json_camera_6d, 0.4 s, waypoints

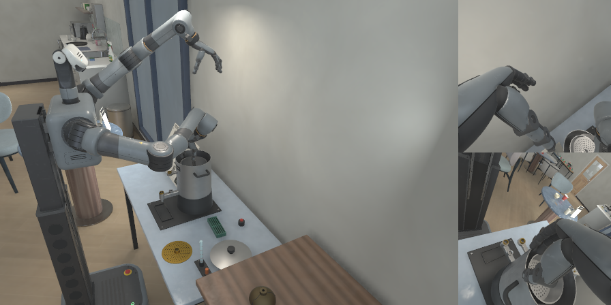R -202 18 1543, -5 89 46, -87 -26 42, 40, tips 16 19 123, 26 75 125, 6 75 124, -13 40 67. L -99 -373 1429, -2 89 46, -93 16 -34, 96, tips 17 13 122, 29 -106 123, 6 -107 125, -18 -107 121. Base. Camera 1115, 2 -89 -46
{"right": {"position": [-0.202, 0.018, 1.543], "rotation": [-0.490, 0.382, -0.784, -0.871, -0.262, 0.416], "gripper": 0.040, "thumb": [0.016, 0.019, 0.123], "index": [0.026, 0.075, 0.125], "middle": [0.006, 0.075, 0.124], "ring": [-0.013, 0.040, 0.067]}, "left": {"position": [-0.099, -0.373, 1.429], "rotation": [0.376, 0.437, -0.817, -0.926, 0.157, -0.343], "gripper": 0.096, "thumb": [0.017, 0.013, 0.122], "index": [0.029, -0.106, 0.123], "middle": [0.006, -0.107, 0.125], "ring": [-0.018, -0.107, 0.121]}, "base": [0.000, 0.000, 0.000]}

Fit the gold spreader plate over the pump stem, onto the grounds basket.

{"right": {"position": [-0.225, 0.153, 1.448], "rotation": [-0.121, 0.450, -0.885, -0.992, -0.092, 0.088], "gripper": 0.040, "thumb": [0.017, 0.019, 0.123], "index": [0.026, 0.075, 0.125], "middle": [0.006, 0.075, 0.124], "ring": [-0.013, 0.040, 0.067]}, "left": {"position": [-0.099, -0.373, 1.430], "rotation": [0.376, 0.437, -0.817, -0.926, 0.157, -0.343], "gripper": 0.096, "thumb": [0.017, 0.013, 0.122], "index": [0.029, -0.106, 0.123], "middle": [0.006, -0.107, 0.125], "ring": [-0.018, -0.107, 0.121]}, "base": [0.000, 0.000, 0.000]}
